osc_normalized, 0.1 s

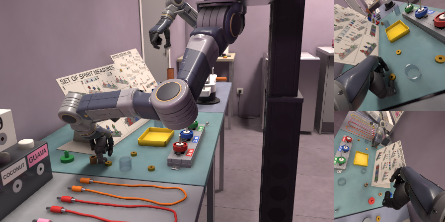R 389 -261 315, 0 0 -100, 49 87 0, 17, tips 17 24 106, 17 70 107, 6 44 74, -10 40 66, -21 39 60. L 425 287 19, -10 -1 -99, -11 99 0, 18, tips 17 -24 107, 17 -70 108, 6 -43 74, -10 -40 66, -22 -39 60. Base. Camera -16 1117 447, 26 -92 -28, -96 -26 -4

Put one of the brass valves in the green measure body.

[0.005, -0.015, -0.003, 0.005, 0.000, -0.010, 0.63, 0.000, 0.000, 0.000, 0.000, 0.000, 0.000, 0.000, 0.000, 0.000, 0.000, 0.000, 0.000, 0.000, 0.000, 0.000, 0.000, 0.000, 0.000, 0.000, 0.000, 0.000, 0.65, 0.000, 0.000, 0.000, 0.000, 0.000, 0.000, 0.000, 0.000, 0.000, 0.000, 0.000, 0.000, 0.000, 0.000, 0.000, 0.000, 0.000, 0.000]
